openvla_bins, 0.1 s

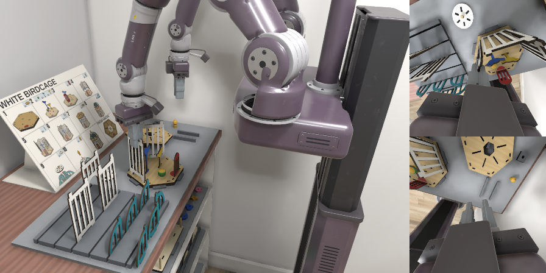R -91 -151 1187, -5 89 46, -24 -46 85, 20. L -202 17 987, -4 89 46, 71 -30 64, 3. Base. Camera 625, 4 -89 -46

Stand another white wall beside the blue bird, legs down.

128 128 128 128 128 128 55 128 130 129 128 128 128 0 128 128 128
